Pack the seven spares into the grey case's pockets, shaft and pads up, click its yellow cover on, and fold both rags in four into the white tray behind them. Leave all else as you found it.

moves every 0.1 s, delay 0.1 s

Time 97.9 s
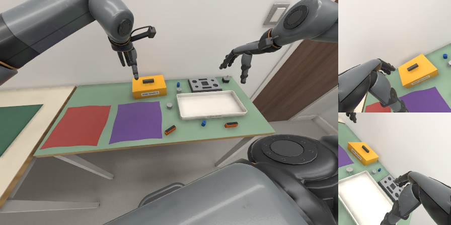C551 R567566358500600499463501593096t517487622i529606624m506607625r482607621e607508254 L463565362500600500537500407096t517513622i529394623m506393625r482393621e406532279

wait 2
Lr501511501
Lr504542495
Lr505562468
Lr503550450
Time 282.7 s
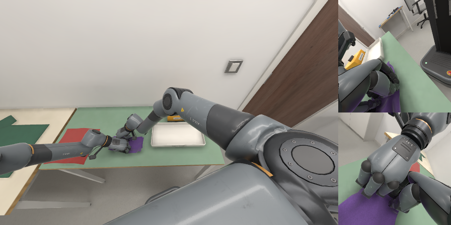C551 R427681334501600500401501488001t516533624i524551625m506549625r487540567e508569319 L431680316501600502400502490000t517456622i524447622m506445624r487459565e390565264

Rt504531488i499487494m500490493 Li499507497r500500497
Rt505533486i499485493m500487492r500500497
Rr500500497 Lr500500497
R501505501r500500497
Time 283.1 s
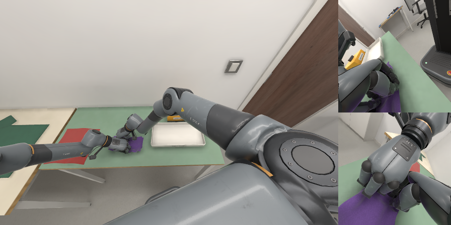C551 R427681334502600500401502488000t516536624i524552625m506550624r487540564e508569319 L431680316501600502400501490000t516456622i524448622m506446624r487459561e389565264

Rm500486492r500500497 L499502499r500499497
R501497501i499484493r500500497 L499494499
R501485501 L499483500r500499498
R500469502t504531486r500501497 L499469500r500499499
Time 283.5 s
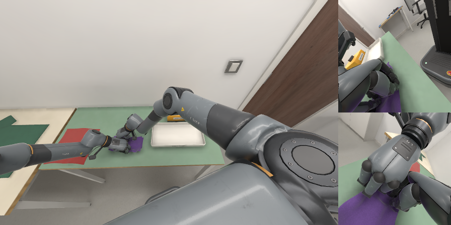C551 R428680334502600500401502488000t516537624i524552625m506550624r487540560e509568319 L431679316501600502400501490000t516456622i524448622m506446624r487458558e389564263

R500458500 L500458499r500499499
R501451499 L501452499
R501450500r500501499 L502451499e491465488
R507452504 L507454503e495470491
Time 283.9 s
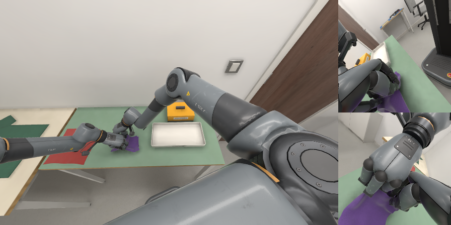C551 R428664334502600500401502488000t516537624i524552625m506550624r487541557e512553324 L430663316501600502400501490000t516456622i524448622m506446624r486457556e386550260

R515457509500501500500r500501499 L515459508500501499500
R527471516499502500500 L527471515500502500500
R539485522499503500500 L539486521501503500500
R545495524499503499500 L545496524501504500500
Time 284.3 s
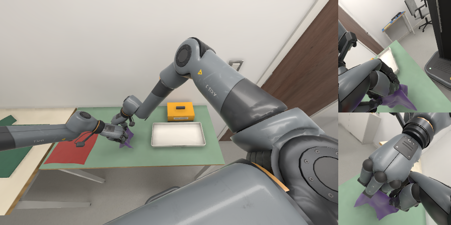C551 R434647338501600500400501490000t516537624i524552625m506550624r486542556e520537328 L437646319501600503400501492000t516456622i524448622m506446624r486457556e386539260

R545499525500503499500 L544499524501504500500
R538501522500503500500 L538500521501503500500
R532501517500503500500 L532500517501502500500
R524500512 L524500512501501500500
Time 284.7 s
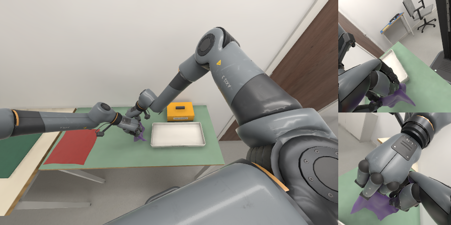C551 R451646347501600500400501495000t516537624i524552625m506550624r486542556e534534331 L455644328501600504400501497000t516456622i524448622m506446624r486457556e395541271

R517499509500501499500 L517500509502501500500
R509500505 L509500506
R503500502
hold
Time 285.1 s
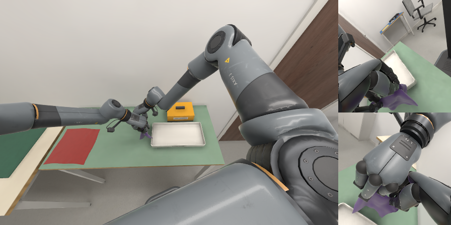C551 R459646351502600499400502497000t516537624i524552625m506550624r486542556e539533332 L463644333500600505400501499000t516456622i524448622m506446624r486457556e400542276

hold
hold
L501500500
hold
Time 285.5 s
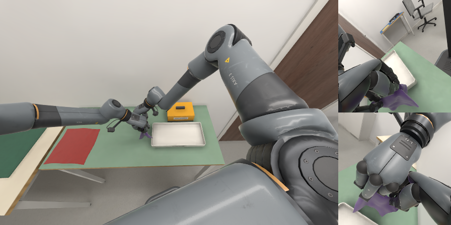C551 R460646352502600499400502497000t516537624i524552625m506550624r486542556e539533332 L463644333501600505400501499000t516456622i524448622m506446624r486457556e400542276

R501500500
hold
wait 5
R499500500
hold
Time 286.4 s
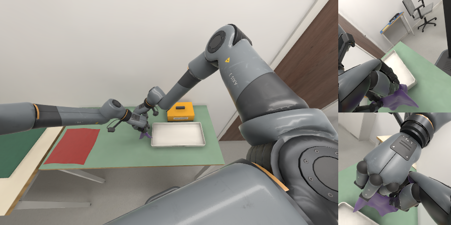C551 R460646352502600499400502497000t516537624i524552625m506550624r486542556e539533332 L463645333501600505400501499000t516455622i524448622m506446624r486457556e400543276

hold
hold
hold
hold
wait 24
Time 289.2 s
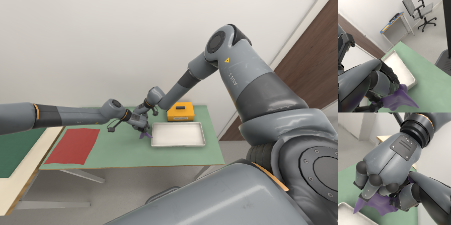C551 R460646352502600499400502497000t516537624i524552625m506550624r486542556e539533332 L463645333501600505400501499000t516455622i524447622m506446624r486457556e400543277

hold
hold
hold
hold
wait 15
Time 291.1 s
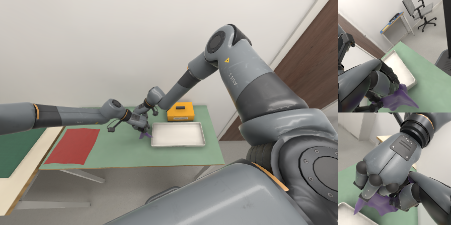C551 R460646352502600499400502497000t516538624i524552625m506550624r486542556e539533332 L463645333501600505400501499000t516455622i524447622m506446624r486457556e400543277

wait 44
Rt505531486
hold
hold
hold
hold
hold
hold
hold
hold
hold
hold
hold
hold
hold
hold
hold
hold
hold
hold
hold
hold
hold
hold
hold
hold
hold
hold
hold
hold
hold
hold
hold
hold
hold
hold
hold
hold
hold
hold
Le496505497
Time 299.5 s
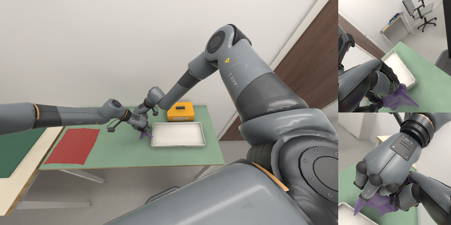C551 R460646352502600499400502497000t516538624i524552625m506550624r486542556e539533332 L463645333501600505400501499000t516455622i524447622m506446624r486457556e400543277

L500500499e492513494
Le491520492
Le490522491
L500500499499500499500e491523490
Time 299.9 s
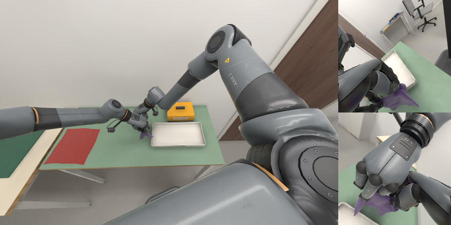C551 R460646352502600499400502497000t516538624i524552625m506550624r486542556e539533332 L463645333501600505400501499000t516455622i524447622m506446624r486457556e397548274

Le492525490
L501500500e494525490
Le496526491
Le497526490
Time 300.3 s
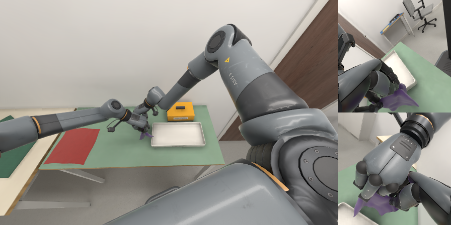C551 R460646352502600499400502497000t516538624i524552625m506550624r486542556e539533332 L463645333501600505400501499000t516455622i524447622m506446624r486457556e394558270

L500501499e498528489
L501500499e500528489
L501500499e502529489
L501500499500501500500e504529489
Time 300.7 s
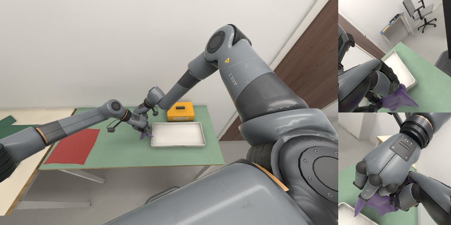C551 R460646352502600499400502497000t516538624i524552625m506550624r486542556e539533332 L463645333501600505400501499000t516455622i524447622m506446624r486457556e393570265

R498500500 L498500499e504526489
R487500500 L487500500e500514490
R477501500 L477502500e495504490
R475509501 L475509501e496502493
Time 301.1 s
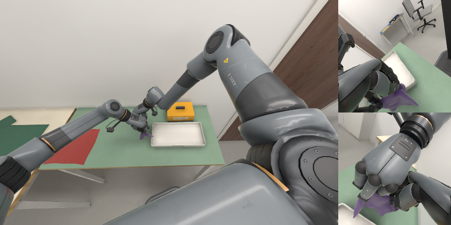C551 R457646351502600499400502497000t516538624i524552625m506550624r486542556e537533332 L461645333501600505400501499000t516455622i524447622m506446624r486457556e394580261

R482517501 L483517500e500506496
R504520501 L504520500e507509502
R527518501500500501500 L527519501500500501500e513510509
R545512502 L546512501e518509515
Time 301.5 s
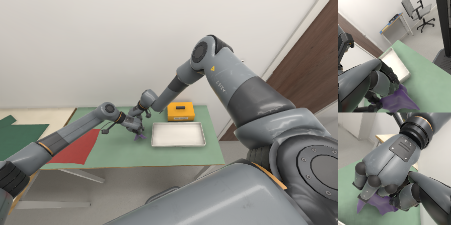C551 R451651352503600499400503497000t516538624i524552625m506550624r486542556e532539332 L454650334502600505400502499000t516455622i524447622m506446624r486457556e395582259

R553507502 L555507501500500501500
R553509501500500503500 L555509500500500503500
R550516500500500505500 L550516499500500505500
R543521500500500509500 L543521499500500508500
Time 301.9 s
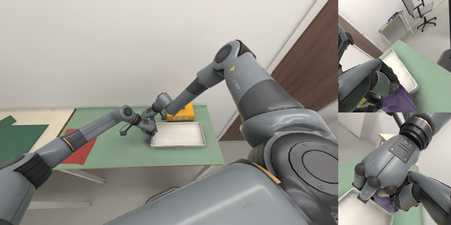C551 R471656352500600499400500497000t516538624i524552625m506550624r486542556e551543334 L475656334499600504400499499000t516455622i524447622m506446624r486457556e404585267

R537524501499500511500 L538523499500500511500
R533524502500500512500 L533523500501500512500
R528523502500500513500 L529523500501500513500
R527522501500500513500 L527522499500500513500
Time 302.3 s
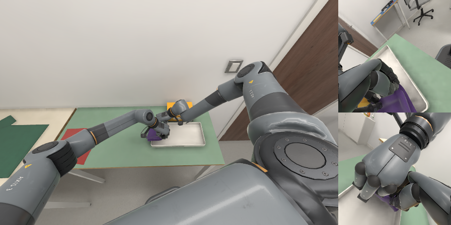C551 R486665352487599498401487497000t516538624i524552625m506550624r486542556e572557329 L490664334486599503401486499000t516455622i524447622m506446624r486457556e418586276

R526520501500500513500 L527520499500500512500
R526517501500500512500 L527517499500500512500
R524512501500500511500 L526512500501500511500
R520507501500500509500e505510494 L522507500501500509500
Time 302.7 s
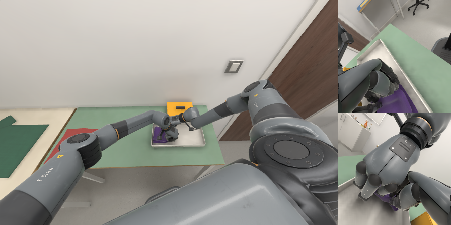C551 R498675352467594498406467497000t516538624i524552625m506550624r486542556e580568323 L502675334466594503406466500000t516455622i524447622m506446624r486457556e437585282

R515505501500500506500 L517504499501500506500
R507502501500500503500 L509501499501500503500
hold
hold
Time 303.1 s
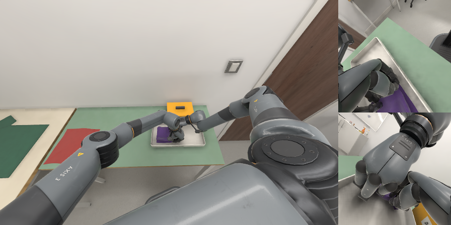C551 R504677353458591498409458497000t516538624i524552625m506550624r486542556e581572321 L508677334457590503410457499000t516455622i524447622m506446624r486457556e449585283

hold
hold
R500499501t504528487i499485493m500487492r500500501 L502500500t504480490i499507497m500513493
R501498501t502515494i500495497m500497497r500499504 L503499500t502492496i500500499m500505496r500501504
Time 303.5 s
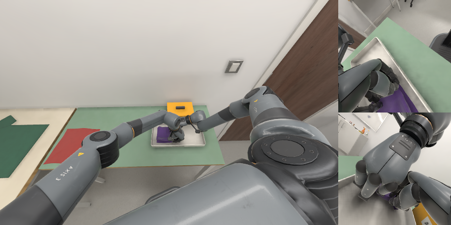C551 R505677353457590498410457497000t516538624i524552625m506550624r486542556e582572321 L508677334457590503410457499000t516455622i524447622m506446624r486457556e449585284

R501498501t501499498i501507499m500509499r500500507 L503498499t501509501i501492502m500494500r500501505
R501497501t500491500i501513501m500513500r500498509 L503497499t501516502i501489502m500490500r500503507
R501496501t500489501i501511500m500513501 L503497500t500518502i501489502m500491500r500502507
R501495499m500507501 L502496500500500499500t500510501i500495500
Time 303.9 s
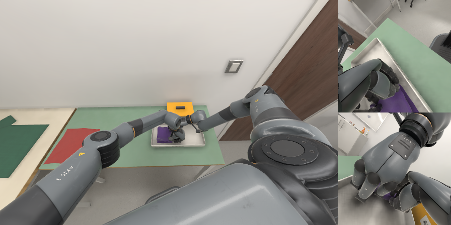C551 R506677353458591498410458498001t517538622i524556624m506556623r487542562e582571321 L509677334457590503410457499000t517458622i524443623m506442624r487459561e450584284

R500492499500500496500t500497500i500501499m500502500 L501492500500500496500t500503500i500499500m500499500e488502499
R498487500500500491500m500499500 L499487500500500491500
R496480500500501486500 L496481500500500486500
R494476499500500483500 L493477500500499483500
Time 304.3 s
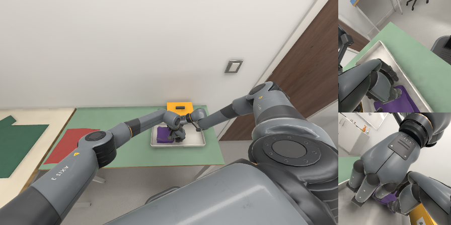C551 R506673353463593498407463497020t517529623i525565624m506565624r487540567e583566322 L510673334463593503407463499020t517471623i525435624m506435624r487460567e444585283

R492478499500499483500 L486478498501496483500
R491483500500499486500 L481483497501493486500
R495490501500499492500 L486491498500494492500e472492496
L496497500500498497500e491478509
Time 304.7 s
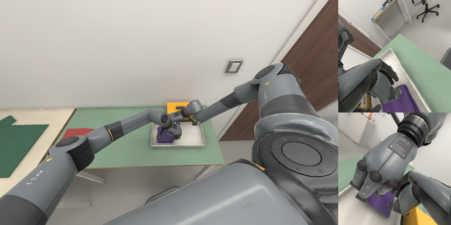C551 R504664353486599499401486497019t517529623i525565624m506564625r487540567e581552326 L506664334485599504401485494019t517471623i525435624m506436624r487460567e426587279

R502500500500500500500 Le500472515
Le503472514
Le505473513
L499499500e507474512
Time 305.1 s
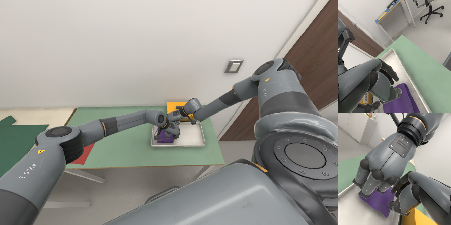C551 R504663353488599499401488497019t517529623i525565624m506564625r487540567e580551326 L505663333488599504401488492019t517471623i525435624m506436624r487460567e424576284

R498500499 L498499500e507475510
L499500500500499500500e509477509
L500500500e510479508
Le509480506
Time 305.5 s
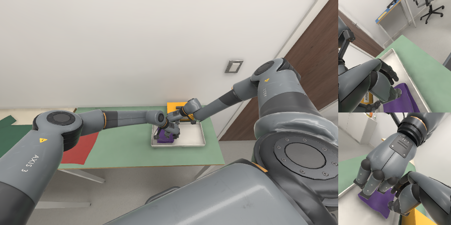C551 R504663353488599499401488497019t517529623i525565624m506564625r487540567e581551326 L505663333488599503401488492019t517471623i525435624m506436624r487460567e428565289

Le509482505
L500499500e511483505
Le512485505
Le512485504
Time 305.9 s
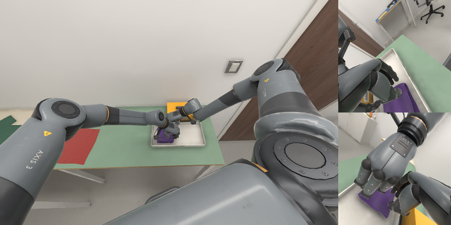C551 R504664353488599499401488497019t517529623i525565624m506564625r487540567e580551326 L505664333488599503401488491019t517471623i525435624m506436624r487460567e432557291

L500500500e511486503
Le512487503
L500500500e511489502
Le512489502
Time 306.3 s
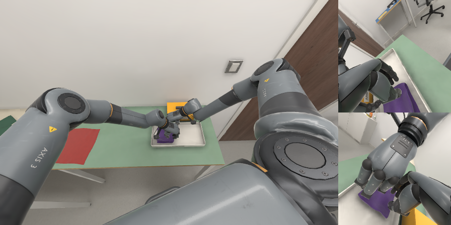C551 R504664353488599499401488497019t517529623i525565624m506564625r487540567e580551326 L505664333488599503401488492019t517471623i525435624m506436624r487460567e437551293

Le512488501
Le512488502
Rt500498500i500502500m500502500 L499499500t500502500i500498500m500498500e512489500
R497501501500499499500t500497500i500503500m500503500 L489500498501494499500t500503500i500497500m500497500e491494499
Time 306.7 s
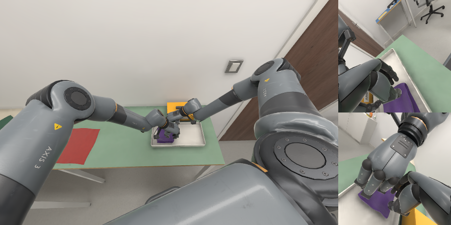C551 R504663353488599499401488497019t517529623i525565624m506564625r487540567e580551326 L505663333488599503401488492019t517471623i525435624m506436624r487460567e443546293

R493503502500498497500 L474502495501486498500e460503496
R489503504500498496500 L464503492500482497500
R486503505500498496500 L462503490500481496500
R487503506500498496500 L464503489500482496500
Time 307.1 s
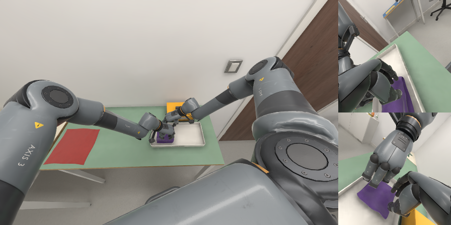C551 R501665354492600498401492494025t517526623i525567624m506567625r487540567e575550328 L495664331490599502404491475025t517474623i525433624m506433624r487460567e429547291

R489503507501498497500 L466503488500482496500
R489503508501498497500 L468503488500482496500
R488504509500499497500 L468503488500481496500
R486502510500500497500 L470503491500481497500
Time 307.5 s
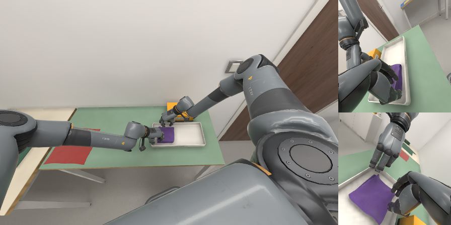C551 R497667357497600499400497491025t517526623i525567624m506567625r487540567e567550331 L481665327496600500414497449025t517474623i525433624m506433624r487460567e404558279

R486502509501501497500 L473503494500481498500
R487501510501503498500 L478502499501481498500
R489501510500506500500 L482502504501481499500
R490500510500507500500 L485501509500481500500
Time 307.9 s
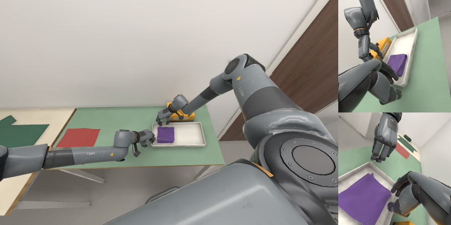C551 R491668361501600499400501493025t517526623i525567624m506567625r487540567e559551333 L469666325500600500432500426025t517474623i525433624m506433624r487460567e392569263

R491500510500508500500 L487500512500482500500
R490500510501509500500 L486501513500481500500e500510494
R489500510501509500500 L485501512500481500500
R489500510500508500500 L486500512500481500500
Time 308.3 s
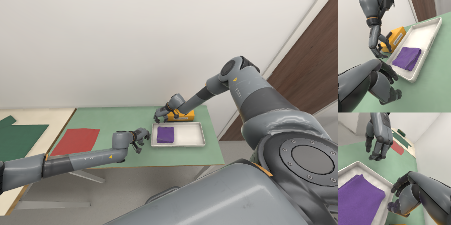C551 R486668366501600499400501505025t517526623i525567624m506567625r487540567e557553333 L462667329501600499456500410025t517474623i525433624m506433624r487460567e390575258

R490499510500508500500 L487500511500481501500
R491500510500509500500 L486500511501481501500
R491500511500509500500 L486500511501481501500
R490500511501508500500 L486500511500481500500
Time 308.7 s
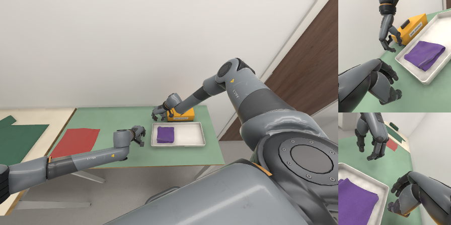C551 R482668370501600499402501518025t517526623i525567624m506567625r487540567e554554333 L456667334501600500484500401025t517474623i525433624m506433624r487460567e390579256

R490499510501508500500 L486500511500481500500e505506502
R491499510500509500500 L486500511500481500500e506506504
R491500511500509500500 L485500511500481501500e507507504
R491500511501508501500 L486501510500481501500e508508504
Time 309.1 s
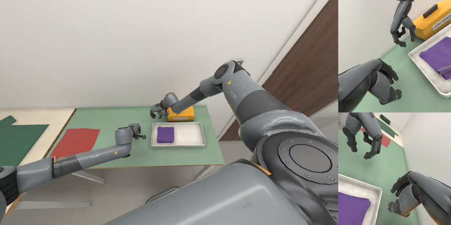C551 R478668375501600499405502530025t517526623i525567624m506567625r487540567e552556333 L450666340501600500513499401025t517474623i525433624m506433624r487460567e393583256

R491499512501508501500 L486500511501481500500e508507504
R491500512500509500500 L486500510501481500500
R491500511500509500500 L486500510500482501500
R491500510500508500500 L486500509500483501500
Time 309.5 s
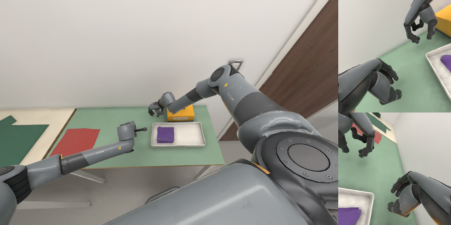C551 R473668380501600499409501543025t517526623i525567624m506567625r487540567e548559333 L443667344501600500541500409025t517474623i525433624m506433624r487460567e396586258

R493500509500507500500 L488499508500484501500
R494499508501505500500 L491500505500488500500
R496500505501504500500 L494500504500492500500
R497499503 L496500502500495500500
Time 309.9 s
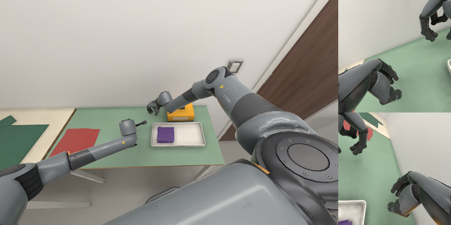C551 R470668384501600499414501552025t517526623i525567624m506567625r487540567e545561332 L438667347501600500561499421025t517474623i525433624m506433624r487460567e399588259

R499499502 L499499501
hold
hold
hold
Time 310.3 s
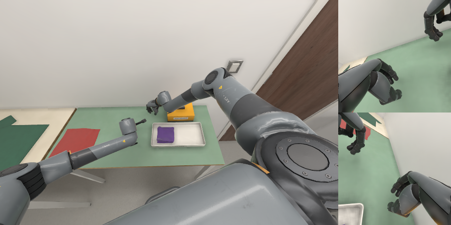C551 R470668385501600499415501553025t517526623i525567624m506567625r487540567e545562332 L437667348501600500565499424025t517474623i525433624m506433624r487460567e400589260

hold
hold
L501500501
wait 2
R501500500 B500500501
B500500508
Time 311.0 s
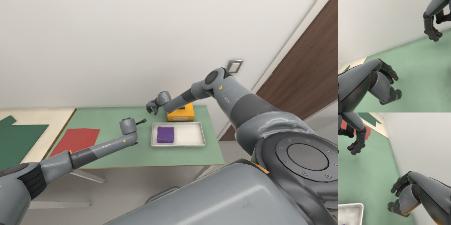C551 R470668385501600499415501553025t517526623i525567624m506567625r487540567e545562332 L437667348501600500564499424025t517474623i525433624m506433624r487460567e400589260

B500500523
B500500542
R497499499 L498500499 B500500553
L497500499 B500500554
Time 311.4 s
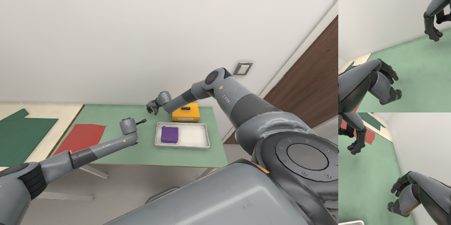C551 R469668385500600499415501553025t517526623i525567624m506567625r487540567e544562332 L437667348501600500564499424025t517474623i525433624m506433624r487460567e400589260

R498500499 B500500543
B500500526
R504500501 B502500510
L504499501500500501500 B507500510
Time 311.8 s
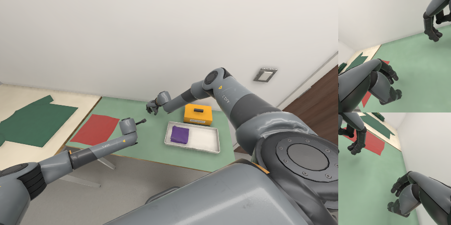C551 R470668385501600499415501553025t517526623i525568624m506567625r487540567e546562333 L438667349502600500564499424025t517474623i525433624m506433624r487460567e401589260

B516500524
L498502501 B525501542
R495502501 B532502556
R494502501 L495503501 B537502564
